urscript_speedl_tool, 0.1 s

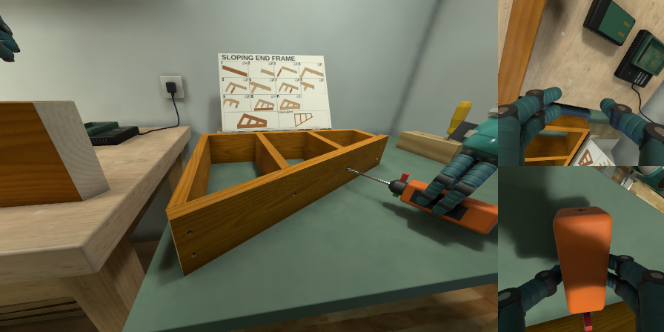R 343 184 251, -30 95 4, -79 -23 -57, 35, tips 0 -24 144, 12 28 147, -12 28 147. L -353 -58 283, -1 94 35, -49 -31 81, 44, tips 0 31 145, 12 -30 147, -12 -30 147. Base. Head 0 25. Camera 233, 0 42 91, 100 0 0

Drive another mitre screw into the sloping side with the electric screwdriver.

speedl(in_tool([0.000, 0.000, 0.000, 0.00, 0.00, 0.00]), a=5) # right
rq_move(214) # right
set_thumb([0.000, 0.000, 0.000]) # right
set_index([0.000, 0.000, 0.000]) # right
set_middle([0.000, 0.000, 0.000]) # right
speedl(in_tool([0.000, 0.000, 0.000, 0.00, 0.00, 0.00]), a=5) # left
rq_move(167) # left
set_thumb([0.000, 0.000, 0.000]) # left
set_index([0.000, 0.000, 0.000]) # left
set_middle([0.000, 0.000, 0.000]) # left
set_base([0.000, 0.000, 0.00])
set_head([0.00, 0.00])
